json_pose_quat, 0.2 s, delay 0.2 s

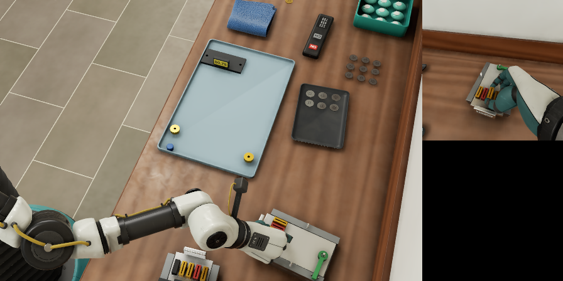R 491 -706 60, 53 15 -83, 28 -96 1, 17, tips 15 25 124, 15 67 125, 6 45 62, -10 43 55, -22 42 50. Base. Camera 41 -933 1192, 39 38 -84, 69 -72 0
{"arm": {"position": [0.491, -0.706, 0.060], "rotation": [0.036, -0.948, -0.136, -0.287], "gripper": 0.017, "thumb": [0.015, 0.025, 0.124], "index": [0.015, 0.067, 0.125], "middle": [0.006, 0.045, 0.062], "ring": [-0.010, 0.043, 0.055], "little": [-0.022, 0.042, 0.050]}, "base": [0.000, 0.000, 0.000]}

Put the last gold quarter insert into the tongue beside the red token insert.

{"arm": {"position": [0.491, -0.706, 0.049], "gripper": 0.002, "thumb": [0.016, 0.040, 0.120], "index": [0.017, 0.052, 0.121], "ring": [-0.010, 0.044, 0.055]}}
